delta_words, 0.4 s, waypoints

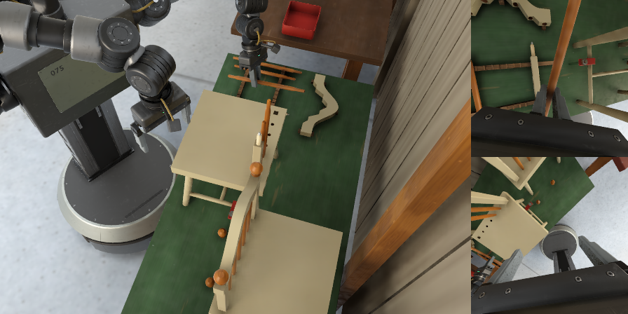R -155 841 565, 0 100 0, -75 0 -66, 110. L 82 1207 1025, 14 92 -36, -56 -23 -80, 13. Base. Camera 1375, 1 86 51, 100 -1 0

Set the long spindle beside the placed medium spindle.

R right 0 L right 25 up 113 near 80 tipnear 19 cw 16 tipright 10 close 13 B500500500
